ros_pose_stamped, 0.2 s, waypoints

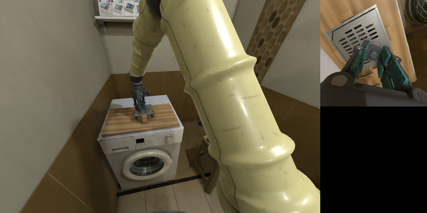R 783 -74 137, 0 -1 -100, -67 74 -1, 30. Camera 135 -26 564, 80 -24 -55, -29 -96 0
pose: {position: {x: 0.7834, y: -0.0741, z: 0.1373}, orientation: {x: 0.360, y: -0.933, z: 0.004, w: 0.001}}
gripper: {position: 0.0298}

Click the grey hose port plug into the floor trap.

pose: {position: {x: 0.7826, y: -0.0740, z: 0.1430}, orientation: {x: 0.359, y: -0.933, z: 0.004, w: 0.001}}
